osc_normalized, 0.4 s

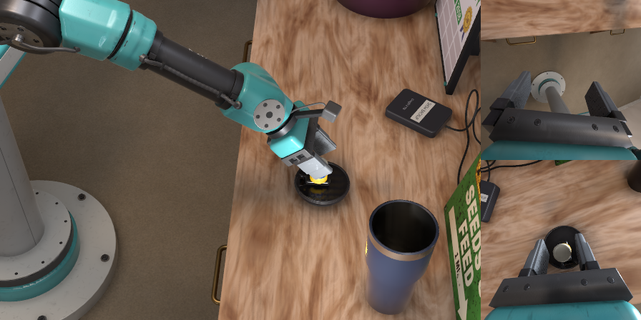R 859 -137 841, 67 6 -74, 9 -100 0, 47. L 529 215 1023, 28 -31 -91, -9 -95 29, 94. Camera 989 -1033 1837, -20 64 -74, 96 28 -2

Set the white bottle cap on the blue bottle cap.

[-0.120, -0.006, 0.226, 0.000, 0.000, 0.000, -1.00, 0.000, 0.000, 0.000, 0.000, 0.000, 0.000, -1.00]
